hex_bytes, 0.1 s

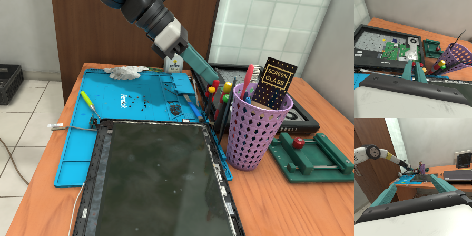R -541 87 94, 83 7 55, 55 -1 -84, 110. L 103 239 557, 78 62 -6, -3 -7 -100, 11. Camera 343, 6 54 84, 99 -12 0

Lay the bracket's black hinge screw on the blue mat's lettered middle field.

800800800800800800000800800800800800800C3D
